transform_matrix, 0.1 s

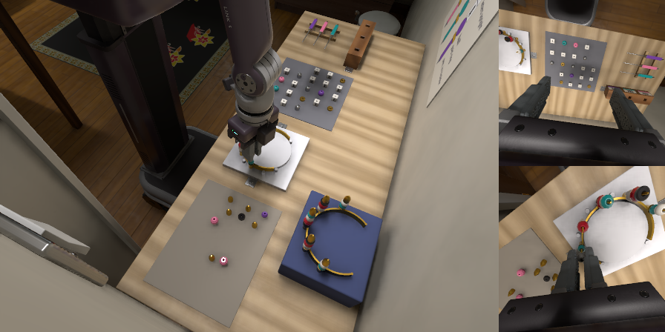R 363 -210 854, -1 0 -100, 34 94 0, 14. L 345 137 1062, 0 0 -100, 0 100 0, 94. Base. Camera 518 -566 1398, -22 49 -84, 90 44 3
right matrix: -0.941 0.340 -0.006 0.363 0.340 0.941 0.001 -0.210 0.006 -0.001 -1.000 0.854; gripper: 0.014
left matrix: -1.000 0.001 -0.003 0.345 0.001 1.000 -0.004 0.137 0.002 -0.004 -1.000 1.062; gripper: 0.094
base: 0.000 0.000 0.000

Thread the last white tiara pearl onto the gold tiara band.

right matrix: -0.941 0.339 -0.005 0.363 0.339 0.941 0.001 -0.210 0.005 -0.001 -1.000 0.850; gripper: 0.008
left matrix: -1.000 0.001 -0.003 0.345 0.001 1.000 -0.004 0.136 0.003 -0.004 -1.000 1.062
base: 0.000 0.000 0.001
